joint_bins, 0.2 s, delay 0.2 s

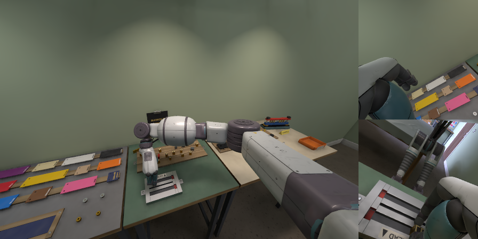R joints 101 29 -88 89 114 -98 -108, 612 -49 41, -4 0 -100, -98 17 3, 4, tips 22 40 153, 24 74 155, 9 55 88. L joints 122 77 -56 122 87 -97 43, 560 378 478, 0 0 -100, -100 0 0, 119, tips 22 14 152, 30 -130 154, 6 -130 154. Torso joints 461. Camera 211 -32 596, 82 -31 -48, -35 -94 0

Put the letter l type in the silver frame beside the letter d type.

128 128 128 128 128 128 128 16 128 127 128 128 130 128 128 128 128 128 128 128 128 128 128 128 255 128 128 128 128 128 128 128 128 128 128
